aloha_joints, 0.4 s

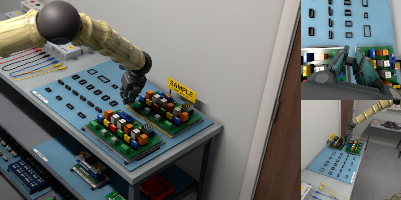R joints 134 50 10 94 -25 -40 -80, 758 -475 103, 17 40 -90, 93 -37 1, 21. Torso joints 703. Base. Camera -365 -1565 1147, 63 54 -56, 68 -73 6
[2.345, 0.877, 0.183, 1.634, -0.435, -0.699, -1.392, 0.18, 0.703, 0.000, 0.000, 0.000]

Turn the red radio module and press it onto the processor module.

[2.331, 0.954, 0.224, 1.582, -0.513, -0.915, -1.673, 0.00, 0.703, 0.000, 0.000, 0.000]
